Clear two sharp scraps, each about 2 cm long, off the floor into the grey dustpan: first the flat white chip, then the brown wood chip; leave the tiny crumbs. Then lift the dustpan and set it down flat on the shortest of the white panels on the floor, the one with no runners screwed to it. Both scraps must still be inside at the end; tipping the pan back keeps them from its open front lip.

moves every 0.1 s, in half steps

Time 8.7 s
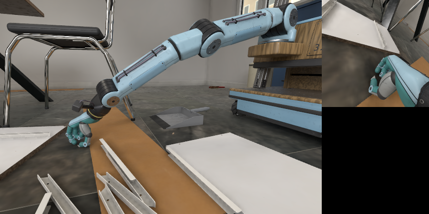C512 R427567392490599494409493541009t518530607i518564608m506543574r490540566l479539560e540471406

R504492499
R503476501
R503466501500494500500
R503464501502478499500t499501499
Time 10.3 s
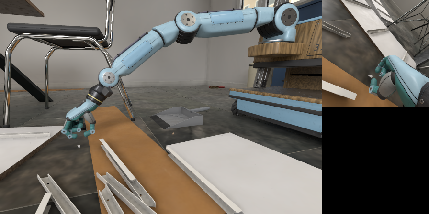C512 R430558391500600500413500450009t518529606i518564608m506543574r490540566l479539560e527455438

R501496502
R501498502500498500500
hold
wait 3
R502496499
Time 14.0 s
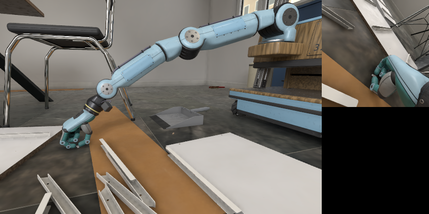C512 R426567390493600506416497446000t517535606i518557607m506543574r490540566l479539560e531472432

Ri500496501
Rt500503500i500496501
Rt501500499i500499499
R505504502t501501498m500500498r500500497l500500498
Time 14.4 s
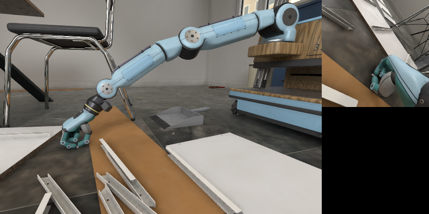C512 R426567390493600506416497446000t517536607i519556608m506543574r490540566l479539560e531471432

Rt501503498i501497498m500500497
R504494500i500497500m500500497r500500497l501500497
R503486501t500502500m500500497r500500497
R503480501m500500497l501501498
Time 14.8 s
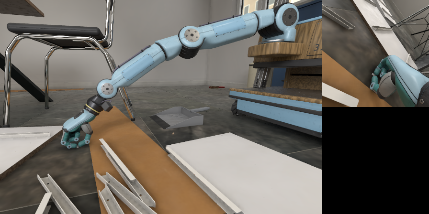C512 R427567390493600506416498446000t518536606i519556608m506543571r490540563l479539557e530470433

R501474502r500501498
R500470500t500503499m500501498l500501499
R500470500
R500470500
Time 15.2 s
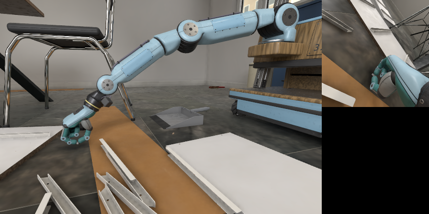C512 R426563390493600506416498446000t518536607i519555608m506544568r490541561l479540555e529464434

R503472501
R500478500
hold
hold
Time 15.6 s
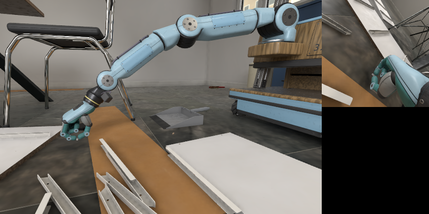C512 R427560390493600506416498446000t518536607i519555608m506544568r490541561l479540555e528460434

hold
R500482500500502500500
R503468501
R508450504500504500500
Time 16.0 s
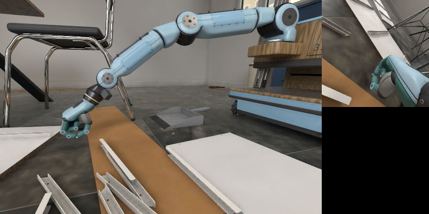C512 R427557390493600506415498447000t518536607i519555608m506544568r490541561l479540555e527457434

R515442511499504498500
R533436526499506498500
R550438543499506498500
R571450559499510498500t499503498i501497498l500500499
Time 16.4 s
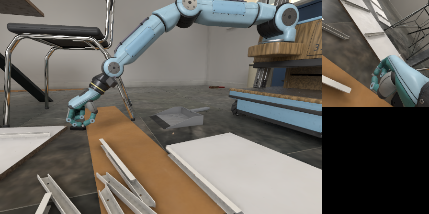C512 R433547395494600506414498449000t518536607i519555608m506544568r490541561l479540555e527439436

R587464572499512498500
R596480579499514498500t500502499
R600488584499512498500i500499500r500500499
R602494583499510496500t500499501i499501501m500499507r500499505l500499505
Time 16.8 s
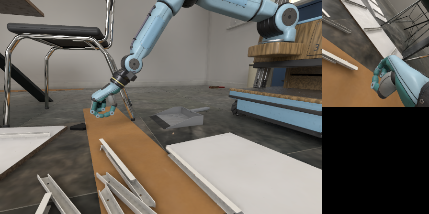C512 R448544407495600505410498456000t517539605i519553607m506544568r490541560l479540554e529419438

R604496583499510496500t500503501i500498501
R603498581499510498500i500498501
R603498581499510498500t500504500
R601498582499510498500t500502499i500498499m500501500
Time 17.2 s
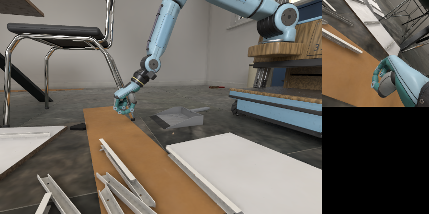C512 R466544421496600505408498461000t517541607i519552608m506543574r490540566l478539559e532408442

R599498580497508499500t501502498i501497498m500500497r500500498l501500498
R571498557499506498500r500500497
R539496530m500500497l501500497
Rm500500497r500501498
